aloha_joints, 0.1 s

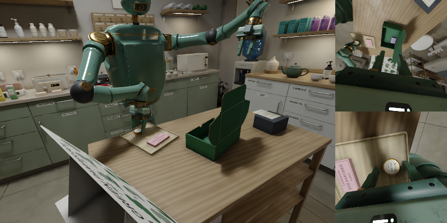R joints 53 40 -102 128 82 -123 40, 238 -197 35, 4 -28 -96, -99 -14 0, 70. L joints 95 29 -61 51 143 -127 -19, 602 219 398, 0 -46 -89, 100 0 0, 35. Torso joints 382. Camera 922 -598 444, -68 63 -38, 70 72 -5
[1.655, 0.514, -1.073, 0.896, 2.489, -2.211, -0.337, 0.32, 0.918, 0.698, -1.777, 2.240, 1.426, -2.149, 0.704, 0.64, 0.382]

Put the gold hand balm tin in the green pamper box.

[1.655, 0.514, -1.072, 0.894, 2.489, -2.211, -0.338, 0.32, 0.885, 0.692, -1.776, 2.194, 1.363, -2.101, 0.653, 0.35, 0.382]
